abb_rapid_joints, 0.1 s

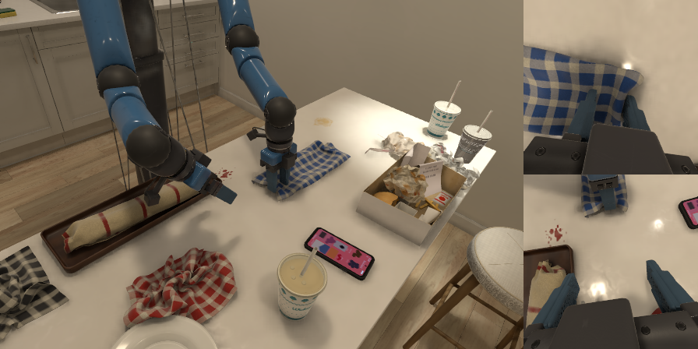R joints 20 31 71 41 -108 -100, 596 -255 1037, 6 64 -76, 100 -1 7, 94. L joints -27 42 43 -5 -81 23, 621 -39 940, 9 4 -99, -7 -100 -5, 38. Torso joints 809. Base. Camera 1043 -650 1560, -49 61 -63, 73 67 9
T_ROB_R: MoveAbsJ [20.0,30.6,71.0,41.3,-108.3,-99.9], vmax, fine, tool0;
T_ROB_R: g_MoveTo 93.8;
T_ROB_L: MoveAbsJ [-26.9,41.8,43.2,-4.6,-81.2,23.2], vmax, fine, tool0;
T_ROB_L: g_MoveTo 38.2;
Set_torso [809.0];
Set_base [0.0,0.0,0.0];

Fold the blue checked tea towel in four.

T_ROB_L: MoveAbsJ [-27.0,42.0,42.9,-4.6,-81.2,23.3], vmax, fine, tool0;
T_ROB_L: g_MoveTo 44.2;
Set_base [0.0,0.2,0.0];
